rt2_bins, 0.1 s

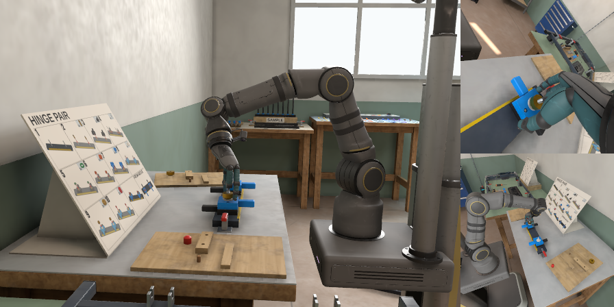R 403 139 63, 0 0 -100, -34 94 0, 42, tips 12 3 105, 14 79 105, 5 36 62. Base. Camera 336 1143 327, 7 -98 -17, -100 -7 2

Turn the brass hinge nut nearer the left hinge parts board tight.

0 129 129 128 128 128 128 123 128 128 128 127 126 128 128 128 128 128 128 128
